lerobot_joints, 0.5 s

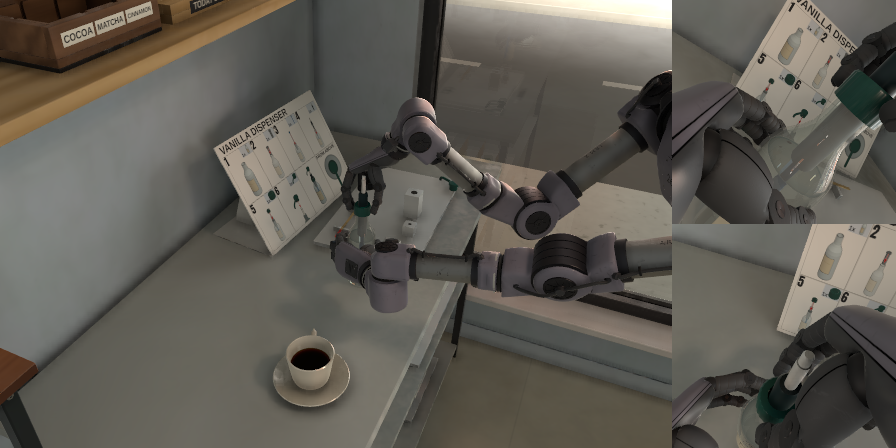R joints 43 -9 89 -12 -99 40, 648 -202 988, 6 35 -94, 82 -55 -15, 42, tips 15 18 124, 23 75 125, 5 75 126, -11 41 62, -27 39 55. L joints 55 -20 25 69 -49 -9, 647 -201 895, -27 -93 -26, -96 28 0, 57, tips 15 -11 124, 24 -82 125, 5 -84 126, -14 -84 122, -35 -78 109. Torso joints 400. Base. Camera 694 895 1694, 1 -82 -57, -100 -1 0
{"right_j1.pos": 43.1, "right_j2.pos": -9.4, "right_j3.pos": 88.8, "right_j4.pos": -12.3, "right_j5.pos": -99.0, "right_j6.pos": 40.1, "right_grip.pos": 44, "right_thumb_x.pos": 15.3, "right_thumb_y.pos": 17.8, "right_thumb_z.pos": 124.4, "right_index_x.pos": 23.0, "right_index_y.pos": 74.7, "right_index_z.pos": 125.3, "right_middle_x.pos": 5.0, "right_middle_y.pos": 75.4, "right_middle_z.pos": 125.5, "right_ring_x.pos": -11.4, "right_ring_y.pos": 40.6, "right_ring_z.pos": 61.6, "right_little_x.pos": -27.4, "right_little_y.pos": 38.9, "right_little_z.pos": 54.6, "left_j1.pos": 55.2, "left_j2.pos": -20.5, "left_j3.pos": 25.2, "left_j4.pos": 69.3, "left_j5.pos": -49.3, "left_j6.pos": -9.2, "left_grip.pos": 60, "left_thumb_x.pos": 15.2, "left_thumb_y.pos": -10.7, "left_thumb_z.pos": 124.3, "left_index_x.pos": 23.7, "left_index_y.pos": -82.2, "left_index_z.pos": 125.3, "left_middle_x.pos": 5.0, "left_middle_y.pos": -83.6, "left_middle_z.pos": 125.5, "left_ring_x.pos": -14.1, "left_ring_y.pos": -84.3, "left_ring_z.pos": 121.6, "left_little_x.pos": -34.5, "left_little_y.pos": -77.7, "left_little_z.pos": 109.5, "t1.pos": 399.8, "forward.pos": 0.0, "left.pos": 0.0, "turn_left.pos": 0.0}

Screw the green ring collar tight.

{"right_j1.pos": 52.8, "right_j2.pos": 3.0, "right_j3.pos": 75.3, "right_j4.pos": 29.2, "right_j5.pos": -104.7, "right_j6.pos": -4.0, "right_grip.pos": 44, "right_thumb_x.pos": 15.3, "right_thumb_y.pos": 17.4, "right_thumb_z.pos": 124.4, "right_index_x.pos": 22.9, "right_index_y.pos": 75.0, "right_index_z.pos": 125.3, "right_middle_x.pos": 5.0, "right_middle_y.pos": 75.5, "right_middle_z.pos": 125.5, "right_ring_x.pos": -11.4, "right_ring_y.pos": 40.6, "right_ring_z.pos": 65.6, "right_little_x.pos": -27.5, "right_little_y.pos": 38.1, "right_little_z.pos": 58.4, "left_j1.pos": 55.5, "left_j2.pos": -20.4, "left_j3.pos": 24.7, "left_j4.pos": 69.7, "left_j5.pos": -49.3, "left_j6.pos": -9.5, "left_grip.pos": 44, "left_thumb_x.pos": 17.3, "left_thumb_y.pos": -41.5, "left_thumb_z.pos": 118.5, "left_index_x.pos": 22.7, "left_index_y.pos": -65.5, "left_index_z.pos": 123.2, "left_middle_x.pos": 5.0, "left_middle_y.pos": -72.8, "left_middle_z.pos": 123.5, "left_ring_x.pos": -15.1, "left_ring_y.pos": -80.3, "left_ring_z.pos": 121.3, "left_little_x.pos": -34.4, "left_little_y.pos": -76.2, "left_little_z.pos": 109.6, "t1.pos": 399.8, "forward.pos": 0.1, "left.pos": 0.2, "turn_left.pos": 0.0}
